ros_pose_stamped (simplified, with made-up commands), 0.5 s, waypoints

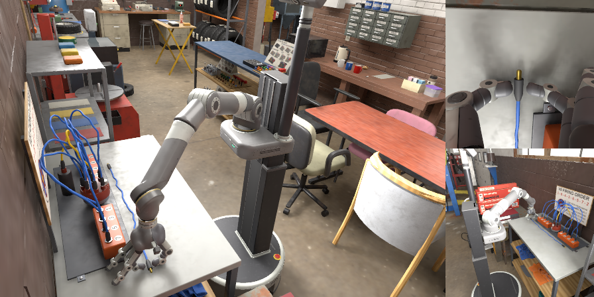R 649 456 5, 7 14 -99, 100 3 7, 21, tips 0 -24 158, 30 114 166, 0 21 160, -30 125 157. Base. Camera 765 1181 904, -39 -77 -50, -91 41 7
pose: {position: {x: 0.6495, y: 0.4558, z: 0.0051}, orientation: {x: -0.692, y: -0.717, z: -0.075, w: 0.026}}
gripper: {position: 0.0214}
thumb: {thumb_x: 0.0000, thumb_y: -0.0236, thumb_z: 0.1575}
index: {index_x: 0.0303, index_y: 0.1137, index_z: 0.1661}
middle: {middle_x: 0.0000, middle_y: 0.0211, middle_z: 0.1597}
ring: {ring_x: -0.0303, ring_y: 0.1246, ring_z: 0.1570}
base: {forward: 0.0000, left: 0.0000, turn_left: 0.000}

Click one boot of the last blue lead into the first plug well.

pose: {position: {x: 0.6505, y: 0.4352, z: 0.0022}, orientation: {x: -0.708, y: -0.702, z: -0.075, w: 0.024}}
gripper: {position: 0.0210}
thumb: {thumb_x: 0.0000, thumb_y: -0.0236, thumb_z: 0.1577}
index: {index_x: 0.0303, index_y: 0.1194, index_z: 0.1611}
middle: {middle_x: 0.0000, middle_y: 0.0218, middle_z: 0.1596}
ring: {ring_x: -0.0303, ring_y: 0.1249, ring_z: 0.1565}
